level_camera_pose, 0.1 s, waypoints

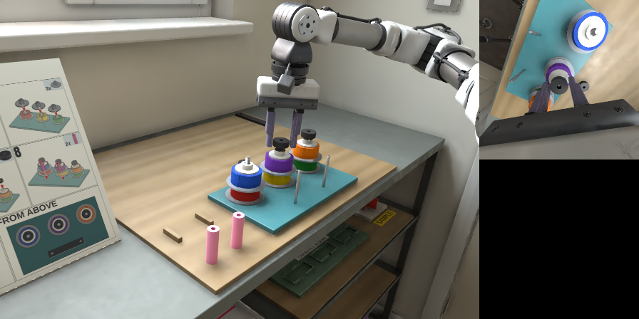R 104 294 751, 0 100 0, -100 0 -5, 37. Base. Camera 404, 3 41 91, 100 -7 0
R526573438500600500400500495037 B500500500

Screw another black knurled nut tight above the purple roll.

R526574438500600500440500420037
